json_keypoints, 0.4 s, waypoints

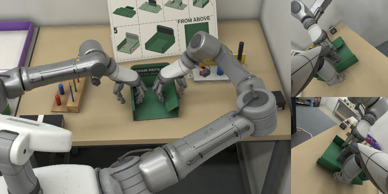R 518 -471 34, 0 -1 -100, 18 98 -1, 38, tips 14 24 134, 25 77 135, 6 78 135, -11 77 131. L 539 -328 34, 0 0 -100, 14 99 0, 34, tips 15 -27 133, 25 -77 135, 7 -77 135, -12 -76 131. Base. Camera -530 -152 1107, 70 -15 -70, -24 -97 -3
{"right": {"points": [518.3, -470.1, 153.9, 512.6, -499.3, 34.1, 523.1, -442.3, 33.7], "thumb": [14.2, 23.7, 133.6], "index": [25.1, 77.4, 135.3], "middle": [6.2, 78.4, 134.7], "ring": [-11.2, 77.3, 130.7]}, "left": {"points": [539.1, -328.3, 154.4, 542.7, -301.2, 34.5, 535.0, -354.7, 34.4], "thumb": [14.7, -26.8, 133.2], "index": [25.3, -76.7, 134.6], "middle": [6.6, -77.4, 134.7], "ring": [-11.8, -76.4, 130.7]}, "base": [0.0, 0.0, 0.000]}

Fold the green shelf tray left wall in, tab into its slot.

{"right": {"points": [516.1, -478.9, 189.4, 510.3, -508.2, 69.6, 520.9, -450.9, 69.2], "thumb": [14.6, 23.4, 133.8], "index": [25.1, 76.4, 135.5], "middle": [6.0, 78.9, 135.4], "ring": [-11.5, 80.8, 131.0]}, "left": {"points": [540.9, -318.2, 190.1, 544.6, -290.4, 70.2, 536.7, -345.3, 70.1], "thumb": [14.7, -25.3, 134.3], "index": [25.0, -76.8, 135.6], "middle": [6.6, -76.8, 135.1], "ring": [-11.7, -76.8, 131.7]}, "base": [0.1, 0.0, 0.000]}
